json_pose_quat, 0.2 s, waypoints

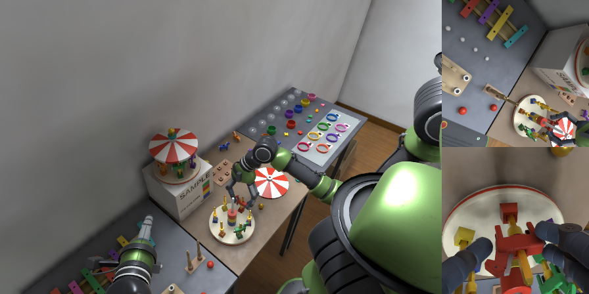R 463 -37 78, -22 31 -92, -96 -23 16, 40, tips 0 -29 145, 12 25 146, -12 31 147. L 437 368 337, 52 -27 -81, 44 -73 52, 126, tips 0 75 145, 12 -74 147, -12 -74 147. Base. Camera 123 457 934, 48 -53 -70, -75 -67 0
{"right": {"position": [0.463, -0.037, 0.078], "rotation": [0.051, -0.761, 0.618, 0.189], "gripper": 0.040, "thumb": [0.000, -0.029, 0.145], "index": [0.012, 0.025, 0.146], "middle": [-0.012, 0.031, 0.147]}, "left": {"position": [0.437, 0.368, 0.337], "rotation": [0.220, 0.905, 0.293, 0.214], "gripper": 0.126, "thumb": [0.000, 0.075, 0.145], "index": [0.012, -0.074, 0.147], "middle": [-0.012, -0.074, 0.147]}, "base": [0.000, 0.000, 0.000]}

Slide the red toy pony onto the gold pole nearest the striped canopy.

{"right": {"rotation": [0.050, -0.760, 0.619, 0.191], "gripper": 0.066, "thumb": [0.000, -0.041, 0.145], "index": [0.012, 0.044, 0.146], "middle": [-0.012, 0.046, 0.146]}, "left": {"rotation": [0.220, 0.906, 0.294, 0.212]}}
